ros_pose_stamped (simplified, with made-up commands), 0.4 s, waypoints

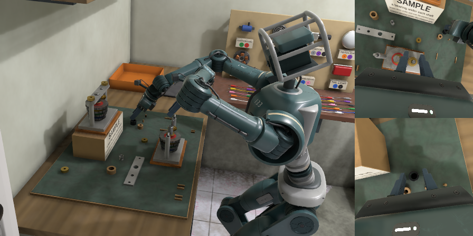R 665 -122 60, 56 7 -82, 13 -99 1, 44. L 450 28 191, 56 7 -83, 12 -99 0, 29. Base. Camera 134 1255 825, 20 -86 -46, -96 -27 8
right_pose: {position: {x: 0.6649, y: -0.1225, z: 0.0601}, orientation: {x: -0.953, y: -0.062, z: -0.296, w: 0.016}}
right_gripper: {position: 0.0438}
left_pose: {position: {x: 0.4495, y: 0.0280, z: 0.1905}, orientation: {x: -0.954, y: -0.057, z: -0.292, w: 0.019}}
left_gripper: {position: 0.0288}
base: {forward: 0.0000, left: 0.0000, turn_left: 0.000}

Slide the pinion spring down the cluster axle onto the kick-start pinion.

right_pose: {position: {x: 0.6651, y: -0.1222, z: 0.0597}, orientation: {x: -0.953, y: -0.062, z: -0.296, w: 0.016}}
left_pose: {position: {x: 0.5069, y: 0.0869, z: 0.1750}, orientation: {x: -0.954, y: -0.061, z: -0.292, w: 0.019}}
left_gripper: {position: 0.0358}
